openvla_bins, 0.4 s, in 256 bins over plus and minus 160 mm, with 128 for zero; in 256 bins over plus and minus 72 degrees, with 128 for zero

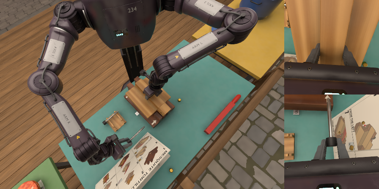R -77 263 727, 61 3 79, 64 56 -53, 25. L 50 3 773, -12 38 92, 73 -59 34, 50. Base. Camera 880, -8 -40 -91

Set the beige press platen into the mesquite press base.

151 120 148 128 128 128 0 127 132 139 128 128 129 92 128 128 128
